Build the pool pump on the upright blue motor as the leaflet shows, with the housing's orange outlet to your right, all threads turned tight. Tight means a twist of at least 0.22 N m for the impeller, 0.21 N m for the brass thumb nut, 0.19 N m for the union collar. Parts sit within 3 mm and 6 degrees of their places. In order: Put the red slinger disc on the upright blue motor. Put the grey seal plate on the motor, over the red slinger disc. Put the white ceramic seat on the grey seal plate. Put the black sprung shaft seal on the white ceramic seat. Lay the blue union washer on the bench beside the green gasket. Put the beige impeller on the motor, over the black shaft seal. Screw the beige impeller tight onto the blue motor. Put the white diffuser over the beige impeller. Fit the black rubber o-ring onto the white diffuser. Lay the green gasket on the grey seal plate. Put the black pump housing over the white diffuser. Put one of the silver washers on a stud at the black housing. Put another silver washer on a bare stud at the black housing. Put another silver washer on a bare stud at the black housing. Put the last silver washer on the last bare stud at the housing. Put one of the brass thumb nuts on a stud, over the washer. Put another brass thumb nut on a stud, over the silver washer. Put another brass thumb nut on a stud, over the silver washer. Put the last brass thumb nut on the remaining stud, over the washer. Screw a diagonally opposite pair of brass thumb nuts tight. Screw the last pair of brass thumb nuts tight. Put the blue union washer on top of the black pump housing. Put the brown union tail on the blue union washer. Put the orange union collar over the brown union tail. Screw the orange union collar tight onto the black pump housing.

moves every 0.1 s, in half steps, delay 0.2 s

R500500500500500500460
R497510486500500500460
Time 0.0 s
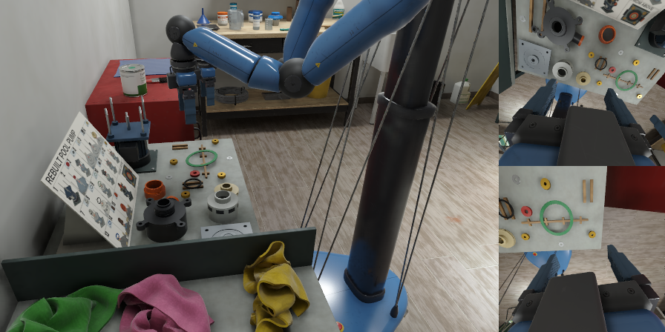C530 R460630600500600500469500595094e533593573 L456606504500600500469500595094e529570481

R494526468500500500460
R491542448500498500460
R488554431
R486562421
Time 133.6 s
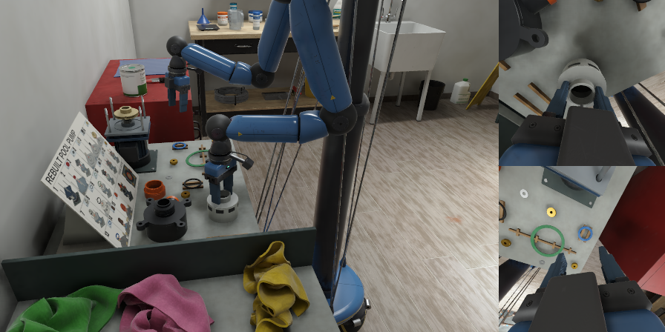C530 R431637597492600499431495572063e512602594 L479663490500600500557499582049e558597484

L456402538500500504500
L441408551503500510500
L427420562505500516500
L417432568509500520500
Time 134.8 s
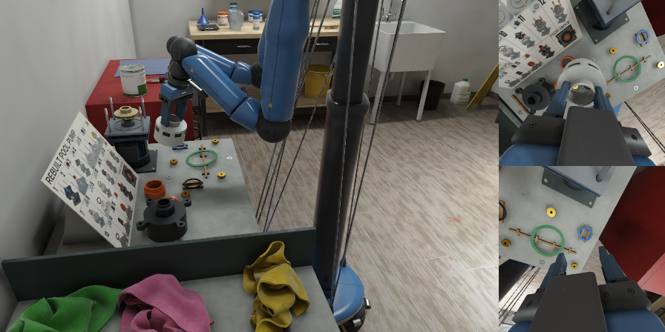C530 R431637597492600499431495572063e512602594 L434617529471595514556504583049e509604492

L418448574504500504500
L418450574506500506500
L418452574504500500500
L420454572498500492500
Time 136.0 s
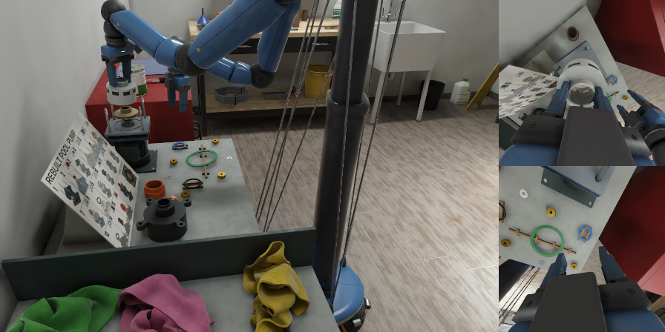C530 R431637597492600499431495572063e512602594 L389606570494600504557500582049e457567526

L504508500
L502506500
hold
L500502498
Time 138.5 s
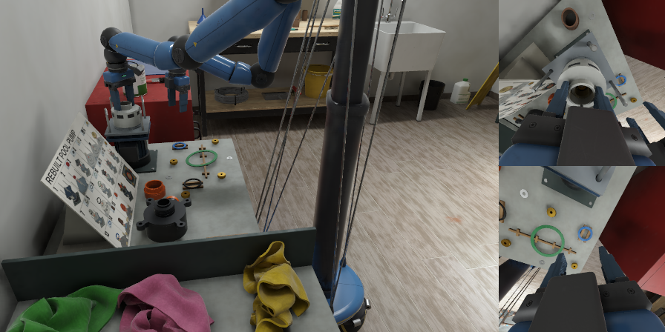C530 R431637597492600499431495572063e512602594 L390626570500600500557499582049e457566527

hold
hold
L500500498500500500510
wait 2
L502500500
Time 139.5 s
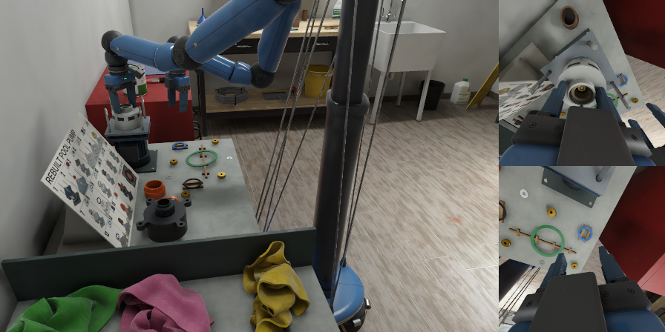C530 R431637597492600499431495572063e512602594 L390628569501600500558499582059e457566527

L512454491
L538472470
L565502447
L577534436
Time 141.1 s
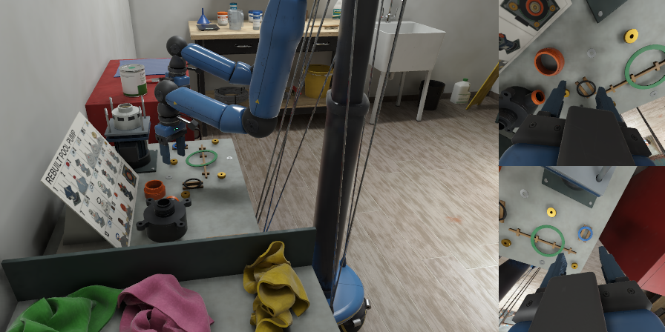C530 R431637597492600499431495572063e512602594 L441660529501600500558499582059e513605490

L517550485
L506528494
hold
hold
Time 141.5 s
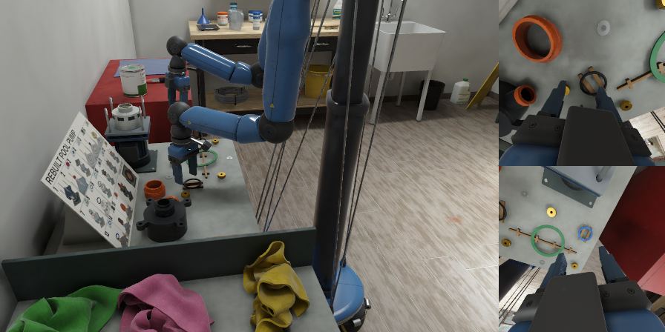C530 R431637597492600499431495572063e512602594 L447673523501600500558499582059e518605488

hold
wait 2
L500500500500500500463
hold
hold
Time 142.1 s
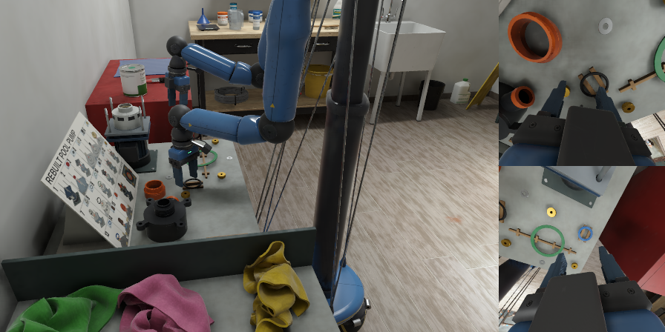C530 R431637597492600499431495572063e512602594 L447673523501600500558499582059e518605488

hold
hold
hold
L500502500
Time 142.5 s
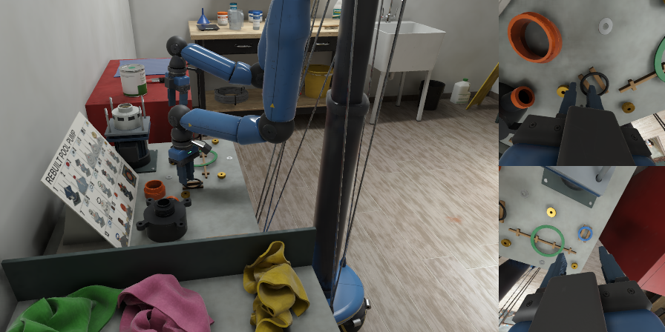C530 R431637597492600499431495572063e512602594 L447673523501600500558499582022e518605488

L500514502
L500526502
L500530502
L500524502
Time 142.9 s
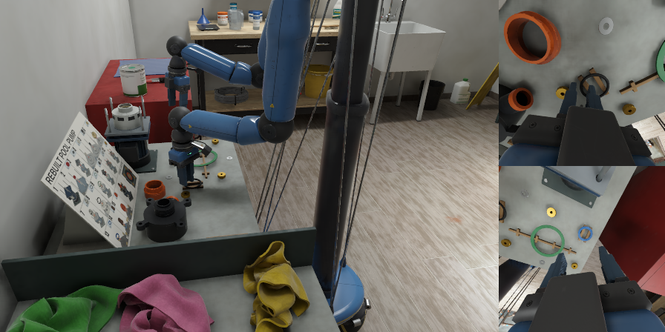C530 R431637597492600499431495572063e512602594 L447676524501600500558499582022e517605488

L502514500
hold
hold
hold
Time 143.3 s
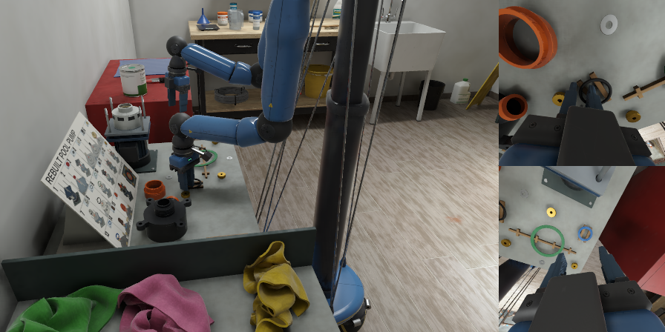C530 R431637597492600499431495572063e512602594 L447680524501600500558499582022e517605488

L500498500500500502478
hold
L500500500
hold
hold
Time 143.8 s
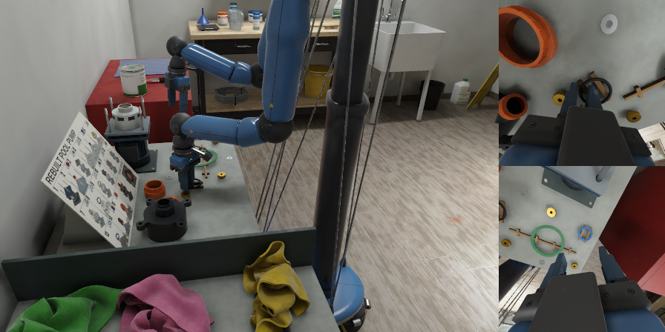C530 R431637597492600499431495572063e512602594 L448680524500600500558500582010e517605488

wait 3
L500470500
L498436502
L494410504
L492394506
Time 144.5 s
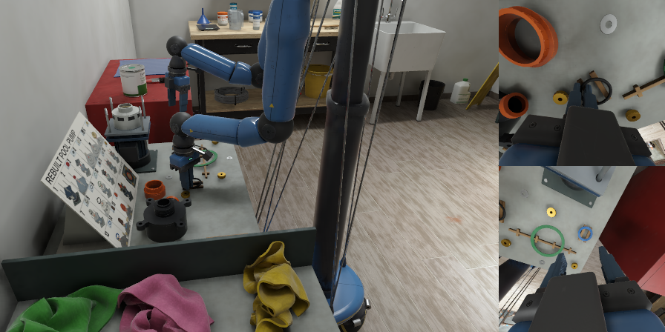C530 R431637597492600499431495572063e512602594 L447673524499600501558500582009e518605488

L487384511
L479382515500500500500
L465384522501500510500
L452388531503500524500
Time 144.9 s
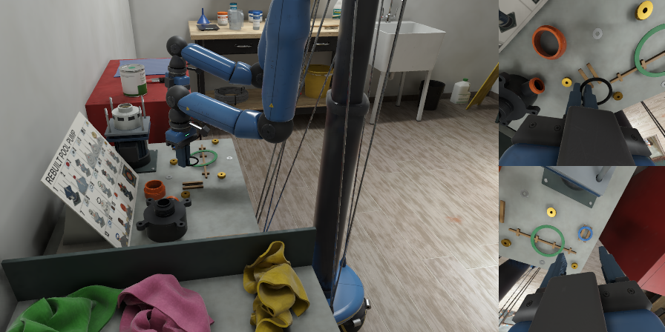C530 R431637597492600499431495572063e512602594 L444648526499600501558500582009e514605490

L436398539505500528500
L426412548503500526500
L415430557499498518500
L409446563495498510500
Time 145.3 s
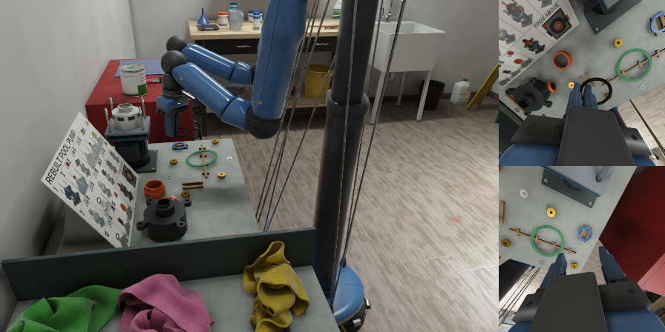C530 R431637597492600499431495572063e512602594 L431626534481598503557509582009e504603496

L405456565490500505500
L405464565488500499500
L407470563486498493500
L411476559484498491500
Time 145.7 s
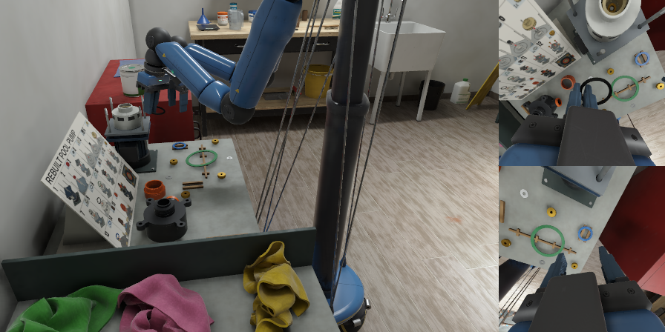C530 R431637597492600499431495572063e512602594 L413617547477597497556515582009e483594511

L421488554484498491500
L430498548485498491500
L444508537490498495500
L465520522494500498500
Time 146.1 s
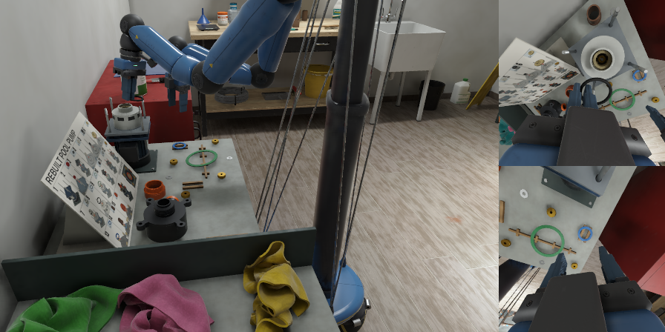C530 R431637597492600499431495572063e512602594 L394613559485598485556521580009e464575526

L484528509
L494520502500500502500
L496510502
L498506502
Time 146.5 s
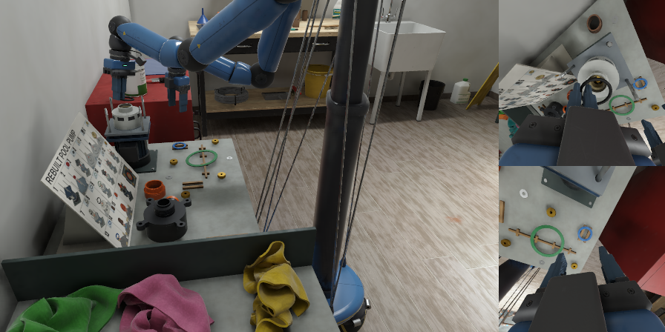C530 R431637597492600499431495572063e512602594 L387617564486597480556524579009e460568529

L498504502
hold
L500502500
hold
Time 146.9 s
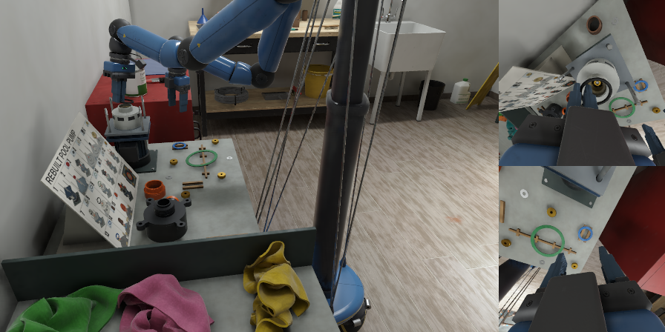C530 R431637597492600499431495572063e512602594 L386618564486597480556524579009e460567529

hold
hold
hold
hold
L500508500
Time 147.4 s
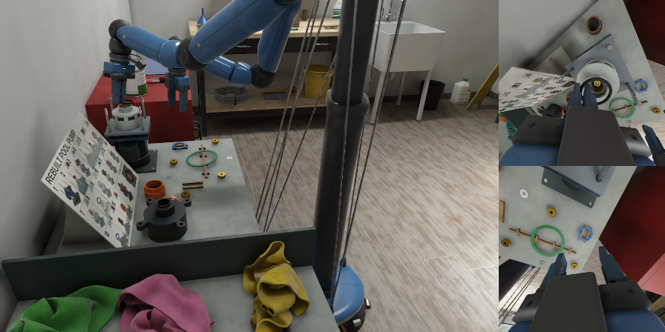C530 R431637597492600499431495572063e512602594 L386618564486597481556524580009e460567529

L500514500
L500516500
L500514500
hold
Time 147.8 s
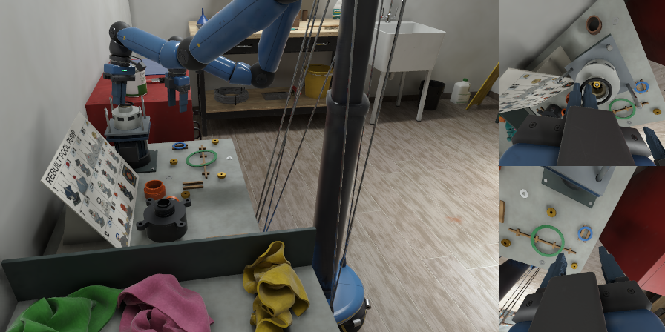C530 R431637597492600499431495572063e512602594 L386621564486597480556524579009e460568529

hold
hold
L502500498500500500540
L502500498500500500540
L500500500500500500540
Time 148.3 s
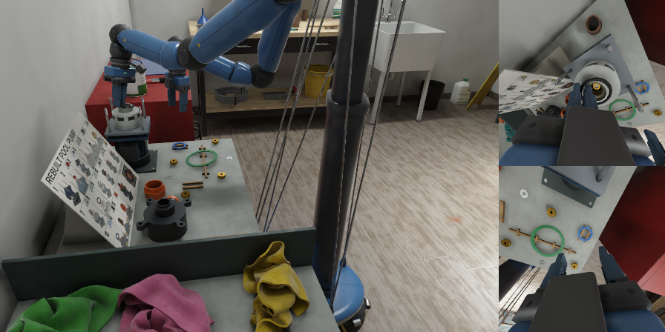C530 R431637597492600499431495572063e512602594 L386622564486597481556524579009e460568529

L500498500500500500540
hold
hold
hold
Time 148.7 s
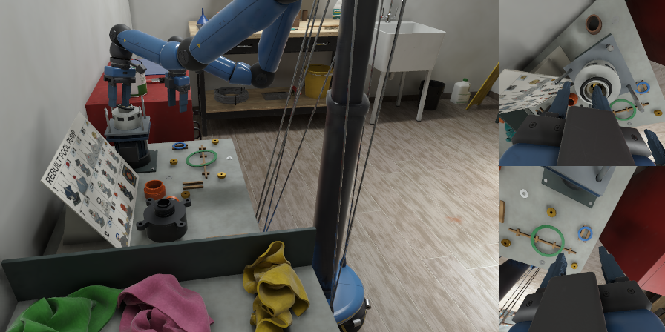C530 R431637597492600499431495572063e512602594 L386622564486597481556524579049e460568529

hold
hold
hold
L502496502502500498500
L504490508506500496500
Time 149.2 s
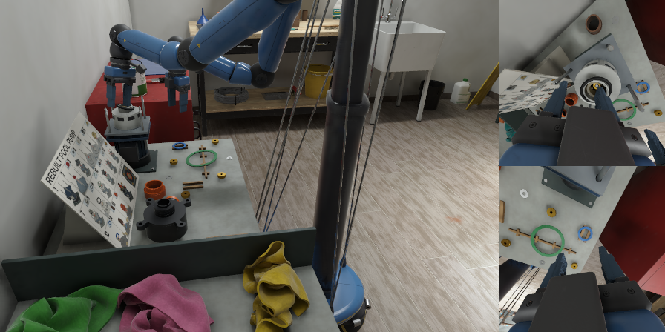C530 R431637597492600499431495572063e512602594 L386622564486597481556524579054e460568529

L507490512512500491500
L511496515519500487500
L513502517521500485500
L513504517519500485500
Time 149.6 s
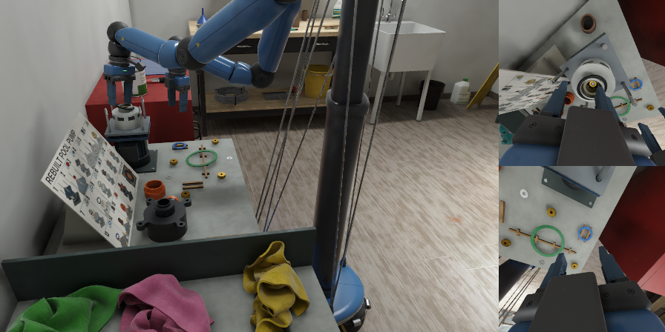C530 R431637597492600499431495572063e512602594 L388620567492599489557513581054e459567528

L509502514515500489500
hold
hold
hold
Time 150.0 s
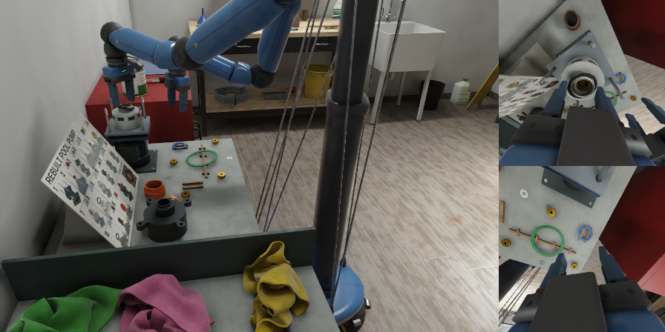C530 R431637597492600499431495572063e512602594 L390621569500600500557500582054e457567526

L502502500
L502508500
L502510500
L500510500
L500512500
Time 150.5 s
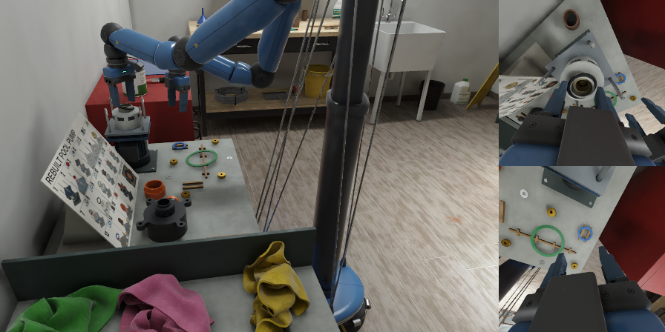C530 R431637597492600499431495572063e512602594 L390622569500600500557500582054e458567526

L500516500
L502518500
L502520500500500498500
L502522500
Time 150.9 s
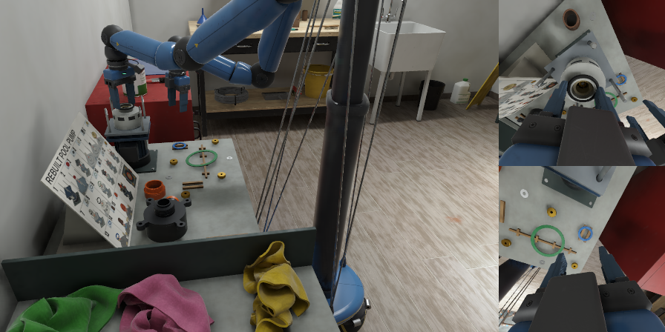C530 R431636597492600499431495572063e512602594 L390623569499600500557500582054e457567526

L502522500
L502522500
L502522500
hold
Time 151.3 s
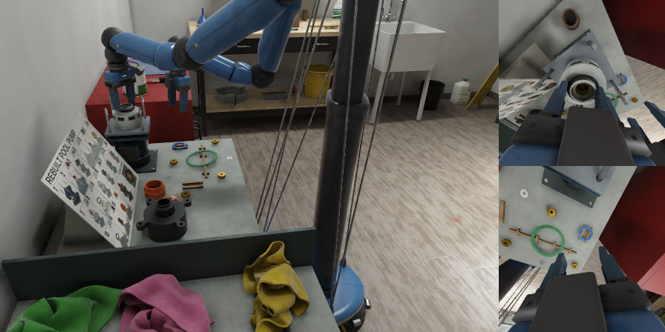C530 R431637597492600499431495572063e512602594 L390626569499600500557500582054e457567526

hold
R508516500502488498482 L506486496
R518534499502472494500 L515464489500502498500
R528548497502460492500 L538468468500510498500
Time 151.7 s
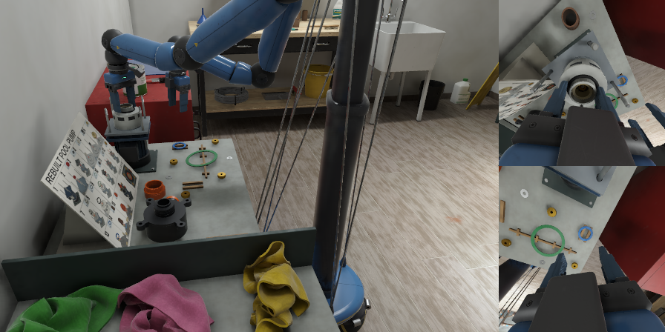C530 R431637597492600500430495571063e513603594 L390626569500600500557500582055e458568526

R536556496503454490500 L569496444500518498500
R540562496503448490500 L585528434502526496500
R540564494501446490500 L587548433502528496500
R540568496499446488500 L587560443500528496500
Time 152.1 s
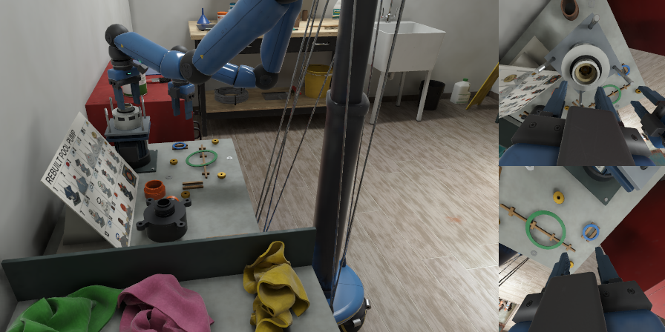C530 R438648596500600500411500546045e518604594 L401623561501600500565499576054e469583518

R538568498497446488500 L590564457500530494500
R534562498497448488500 L595564473502530494500
R530556498497454490500 L599564487502530496500
R524546499498468494500 L602562503502530496500
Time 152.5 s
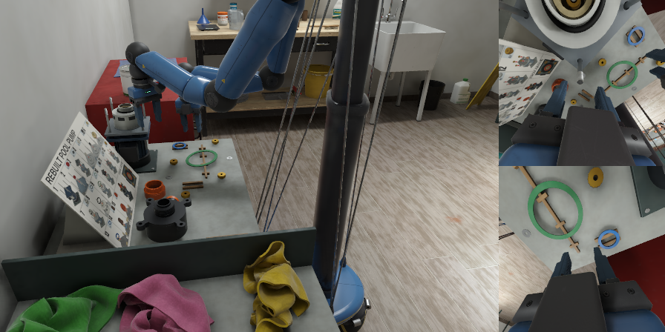C530 R446663595508600501401508505045e522604594 L420636550505600501580496559054e486596507

R516536497498480496500 L601562513502528494500
R506520498500490498500 L595566519504528494500
R500506500 L587572521504528496500
L571580518504528496500
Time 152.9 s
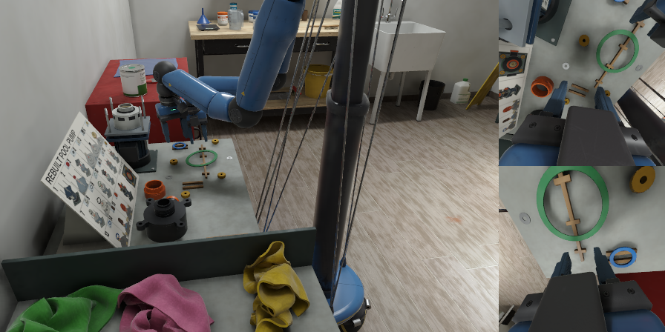C530 R451673595513599502402513483045e522604594 L443650551508600501591492540054e502602501

L553582513504524496500
L530572508504518498500
L514556503502512498500
L504530500
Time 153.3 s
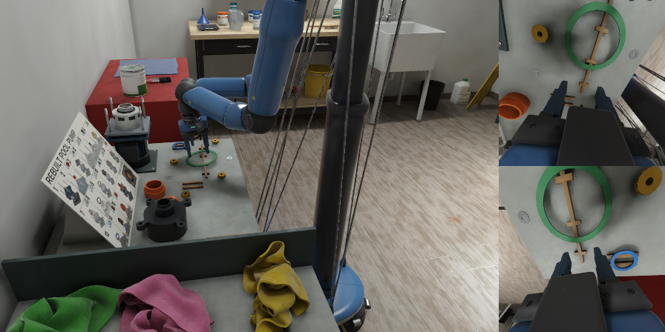C530 R451673595513599502402513483045e522604594 L457668554511599502597489521054e508604498

hold
hold
L500498500
hold
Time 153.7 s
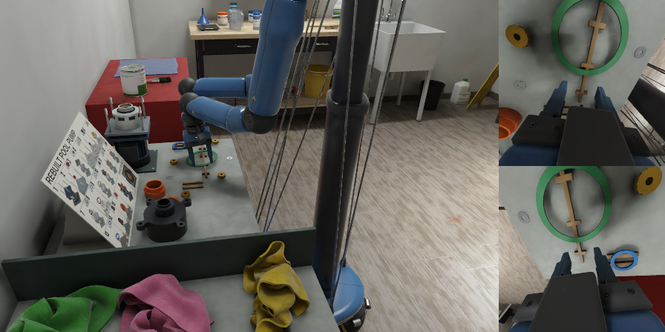C530 R451673595513599502402513483045e522604594 L458673555512599502598488517054e507603499

hold
R506514500500506500500 L496516502502506500491
R510530499500510502500 L494530504502512500500
R508534500 L496534502
R502528500500502500500 L498528502
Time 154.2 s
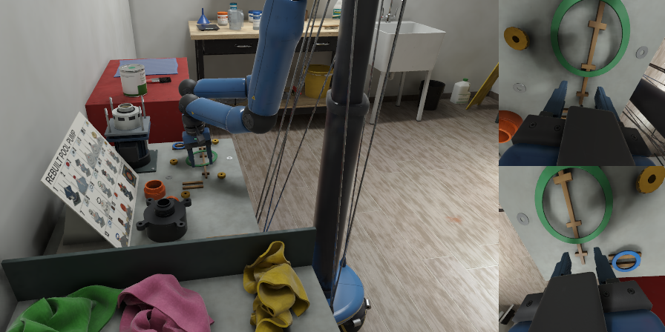C530 R452677595513599502402513487045e523605594 L457677555512599502598487513054e506603500

R500514500 L500516500
hold
hold
hold
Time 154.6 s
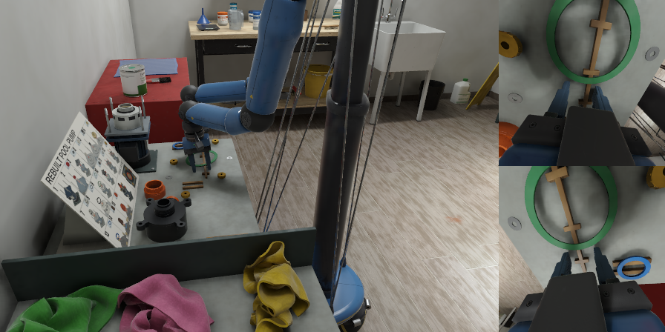C530 R452680595513599501402513488045e523604594 L457681555512599502598488512045e506603500

R500500500
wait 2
R500500494 L498500506
R501500488 L499500510
R503500488 L499498512
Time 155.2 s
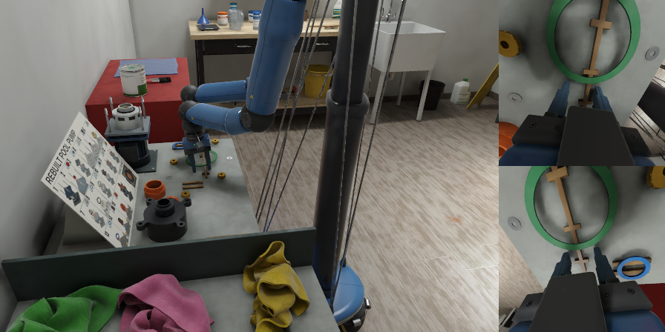C530 R452680594513599501402513488045e523604594 L457681556512599502599488512045e505603501

R501500490 L501498512
R502498492
R502500494500500500500
R502500494 L496498508502500502500
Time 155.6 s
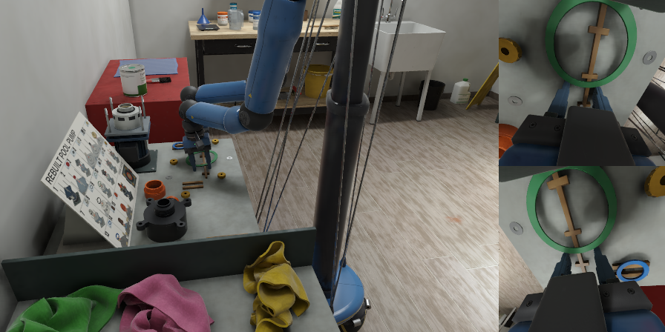C530 R452680593512599502402512488045e523604593 L457681557513599501598487512045e505603502

hold
R502494494 L496494508
R500468494 L496466508
R500436494 L494434508
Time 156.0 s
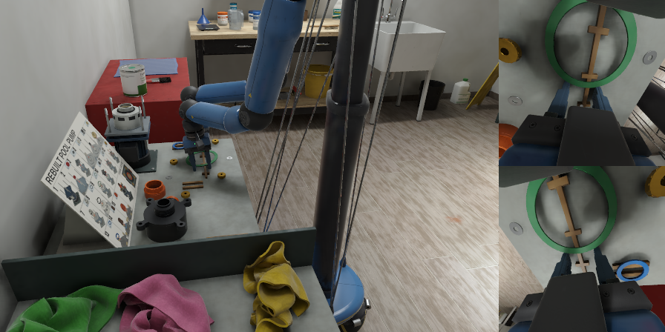C530 R452680593512599503401512488045e523605593 L457680557512599501599488512045e505603502

R496406492496498502500 L492404506502498504500
R490388493496498504500 L488384507502498508500
R480376493501498514500 L476378507507498516500
R468370494505498524500 L464380508511498525500
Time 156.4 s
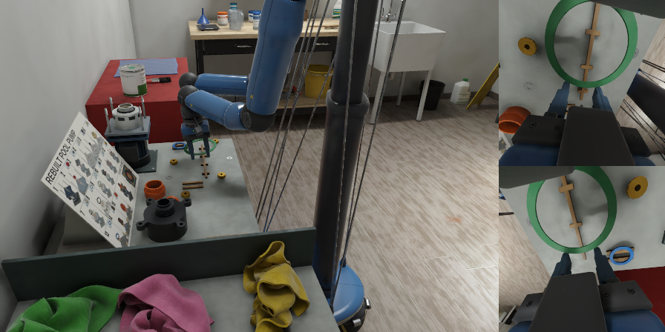C530 R451661593510599503401510487045e525605593 L455661557509600501599491513046e506603500

R454370492508496530500 L450386507514496531500
R439374491508496534500 L436390507514496535500
R423388488506498532500 L418400504512498531500
R407404487503498524500 L402410501507498526500
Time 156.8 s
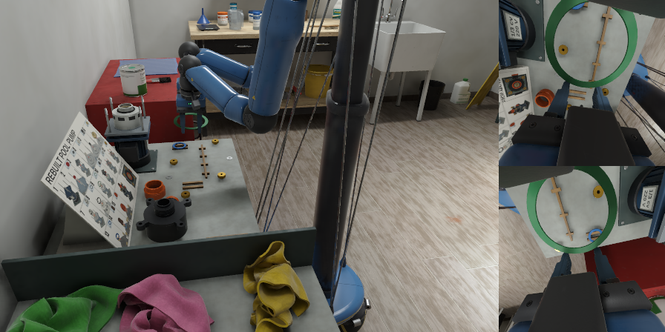C530 R440633592488599510402489485045e522604593 L446637557487599508598511515046e507603499

R389430486499496516500 L386426500505498518500
R379452484494496506500 L378444496500498508500
R375468482490496495500 L376454494496496496500
R379478480487496485500 L380460494493496486500
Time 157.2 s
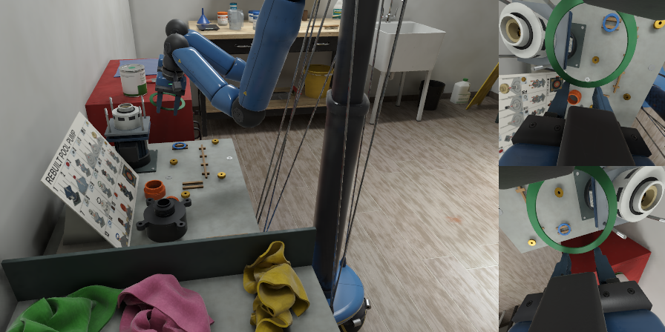C530 R418616591475596511404477483045e501599591 L423622555475596509596523516046e494599506

R389486482487496479500 L392468494495498480500
R401494483489496477500 L402474495495498478500
R431506484491498478500 L430488498495498480500
R465516488493498480500 L462502500497498482500
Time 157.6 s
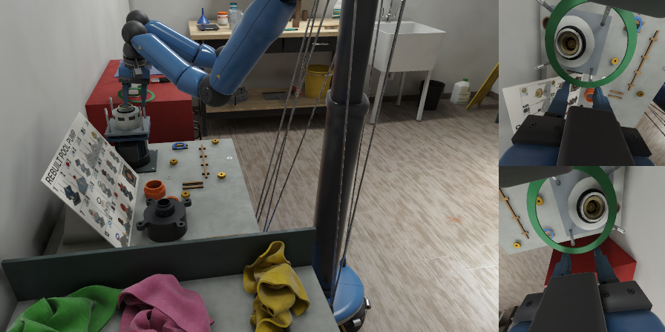C530 R393614588490599504402490483045e474583590 L399616553490599502598510517046e470585515

R487518491493498484500 L486508503499498486500
R497510490 L494504504
R500506492 L494502504502500500500
R500504492 L494502504
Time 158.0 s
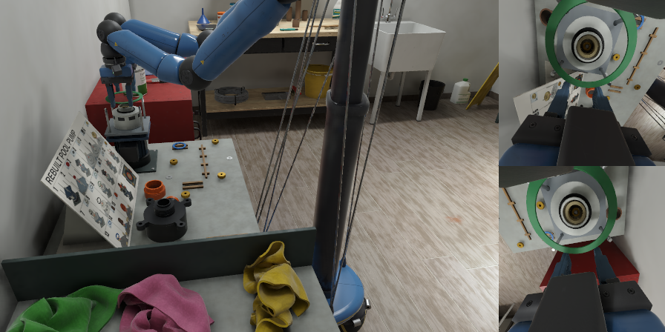C530 R387617587501600501402501483045e465574590 L394617552501600499598499517046e462578517

R500504492
R500504492 L496500506
hold
L498498506
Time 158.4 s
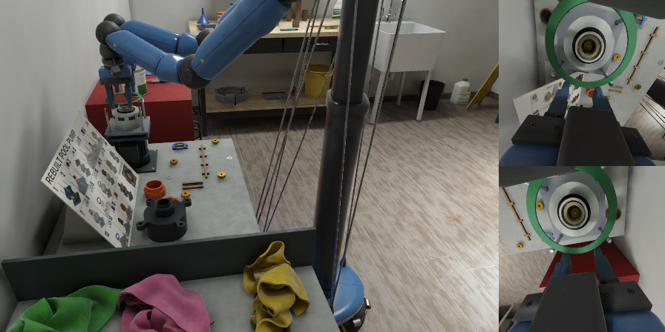C530 R387618587500600501401500483045e465573590 L393618552501600499599499517046e462577517

hold
hold
hold
R502516494 L498512506
R502532494 L498530506
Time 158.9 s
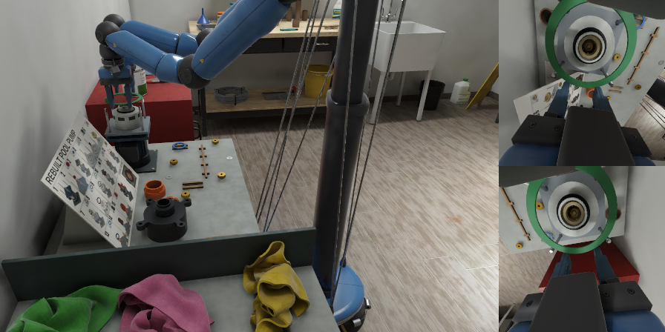C530 R387618587500600501401500483045e465573590 L393618552501600499599499517046e462577517

R504544494 L498542506
R504550494 L500548506
R504554492 L500550506
R504554492 L500550506
